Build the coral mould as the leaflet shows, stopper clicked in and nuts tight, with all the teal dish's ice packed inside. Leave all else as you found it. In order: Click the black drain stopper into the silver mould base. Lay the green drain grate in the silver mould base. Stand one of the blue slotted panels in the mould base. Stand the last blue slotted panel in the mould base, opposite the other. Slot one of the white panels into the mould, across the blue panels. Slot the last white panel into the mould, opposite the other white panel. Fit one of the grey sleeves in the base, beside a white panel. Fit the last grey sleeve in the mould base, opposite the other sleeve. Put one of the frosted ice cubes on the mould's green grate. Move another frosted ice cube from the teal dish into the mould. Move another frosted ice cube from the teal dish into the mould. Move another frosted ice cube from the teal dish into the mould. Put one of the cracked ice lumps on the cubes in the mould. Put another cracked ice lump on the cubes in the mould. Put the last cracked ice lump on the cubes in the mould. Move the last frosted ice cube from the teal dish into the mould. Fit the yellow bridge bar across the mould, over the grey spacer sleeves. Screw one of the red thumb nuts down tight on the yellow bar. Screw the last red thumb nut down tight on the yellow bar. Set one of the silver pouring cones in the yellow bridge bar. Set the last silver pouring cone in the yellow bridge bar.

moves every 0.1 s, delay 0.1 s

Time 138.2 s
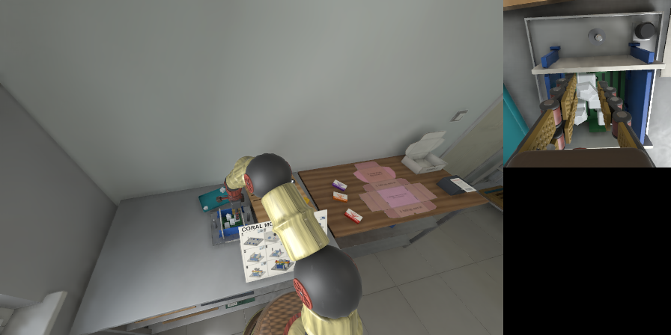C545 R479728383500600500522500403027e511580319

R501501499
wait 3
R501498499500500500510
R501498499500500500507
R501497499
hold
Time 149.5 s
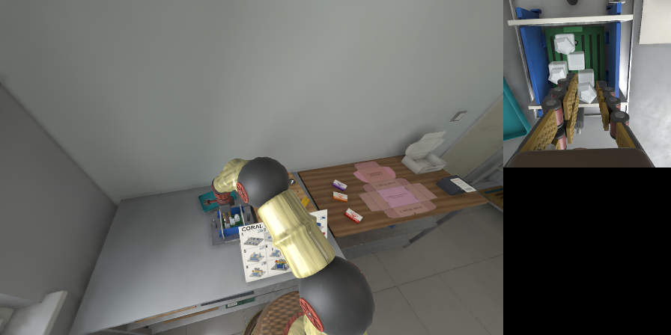C544 R467719372500600500522500403024e508575309

hold
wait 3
R501499500
hold
hold
hold
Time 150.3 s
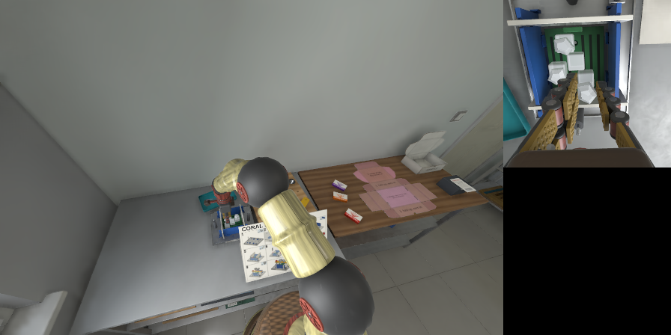C544 R467719372500600500522500403024e508575309

R500502499
R500506498
R501513498
R501516499
R501517499
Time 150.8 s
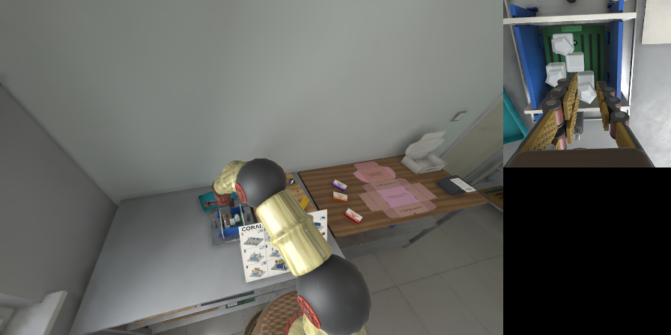C544 R467724372500600500522500403024e507577311

R501514500
R501510499
R501505499
R501501499
hold
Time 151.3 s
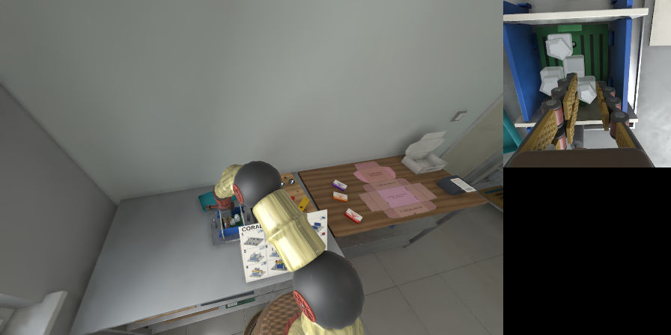C545 R467730372500600500522500403024e505581313

hold
R501498499500500500510
R501498499500500500507
hold
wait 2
R501497499
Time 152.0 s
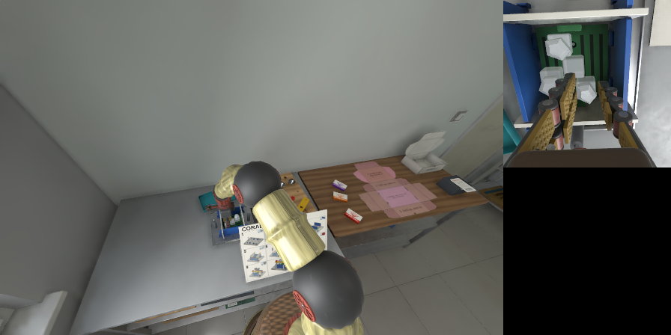C545 R467730372500600500522500403033e505581313

hold
hold
hold
R502494499
R502488499
R501476499
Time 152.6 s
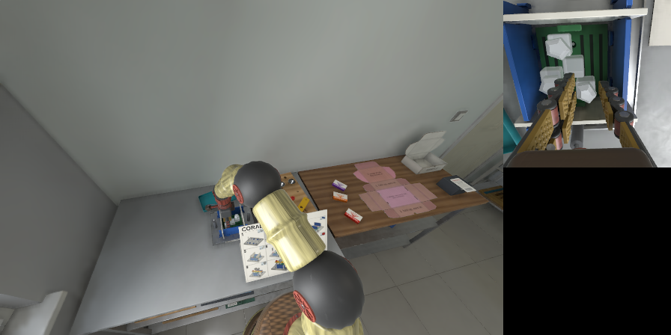C545 R467729372500600500522500403031e505581313

R500468501500498500503
R498470508500491500500
R496480515500482500500
R492491527500470500500
R489497538500461500500
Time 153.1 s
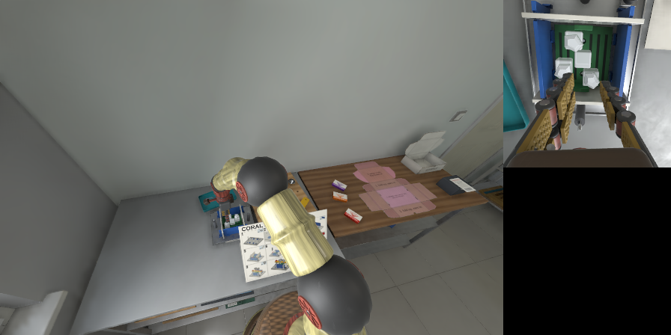C544 R466717376500600500535500406034e507575311

R488501542500456500500
R488501543500453501500
R488501542501453501500
R488503542501453501500
R488506542501453501500
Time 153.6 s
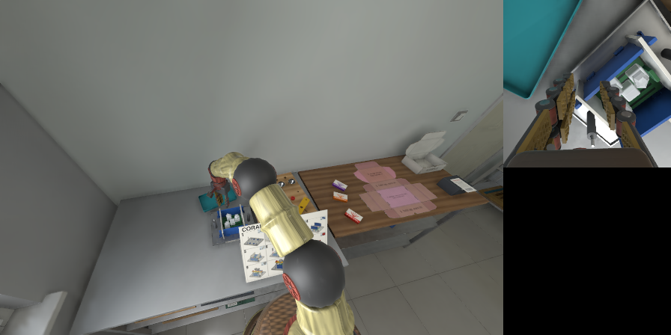C545 R459718397500600499592500460034e504587322

R488508543501453501500
R487509543501453501500
R487509542501453501500
R489508538501456501500
R491508534502461501500
